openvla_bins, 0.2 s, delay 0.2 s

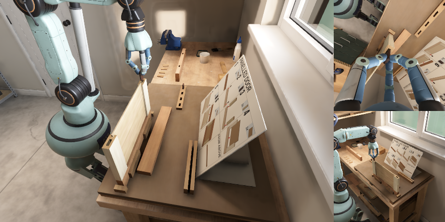R -95 -153 701, 4 77 63, 99 5 -13, 4, tips 0 -15 147, 7 4 146, -7 4 145. Base. Camera 628, -5 -76 -65

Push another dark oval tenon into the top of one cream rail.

128 131 131 128 128 128 0 128 128 128 128 128 128 128 128 128 128 128 128
